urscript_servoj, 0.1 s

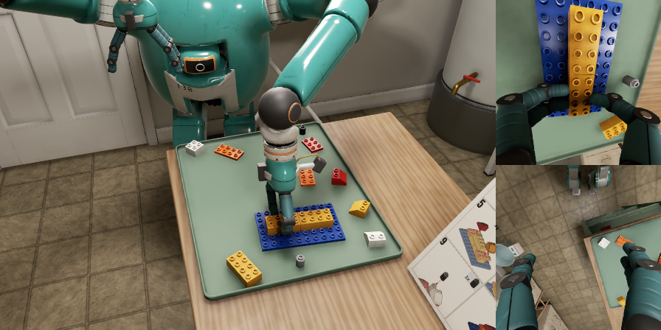R joints 135 61 -67 117 122 -98 1, 361 -80 210, 0 0 -100, 0 100 0, 126, tips 0 -75 146, 12 74 147, -12 74 147. L joints 131 56 -115 77 -71 61 51, 655 214 22, 21 3 -98, 96 17 21, 26, tips 0 24 129, 12 -19 129, -12 -19 129. Torso joints 386. Base. Camera 1236 183 658, -76 -4 -64, -3 100 -3
servoj([2.3567, 1.0668, -1.1755, 2.0465, 2.1267, -1.7142, 0.0120]) # right
rq_move(0) # right
set_thumb([0.000, -0.075, 0.146]) # right
set_index([0.012, 0.074, 0.147]) # right
set_middle([-0.012, 0.074, 0.147]) # right
servoj([2.2920, 0.9774, -2.0149, 1.3364, -1.2447, 1.0618, 0.8943]) # left
rq_move(202) # left
set_thumb([0.000, 0.024, 0.129]) # left
set_index([0.012, -0.019, 0.129]) # left
set_middle([-0.012, -0.019, 0.129]) # left
set_torso([0.386])
set_base([0.000, 0.000, 0.0000])

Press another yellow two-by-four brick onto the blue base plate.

servoj([2.3588, 1.0663, -1.1749, 2.0423, 2.1272, -1.7170, 0.0098]) # right
servoj([2.2852, 0.9694, -2.0151, 1.3270, -1.2391, 1.0688, 0.8876]) # left
rq_move(232) # left
set_thumb([0.000, 0.023, 0.128]) # left
set_index([0.012, -0.018, 0.128]) # left
set_middle([-0.012, -0.018, 0.129]) # left
set_base([0.000, 0.000, -0.0001])
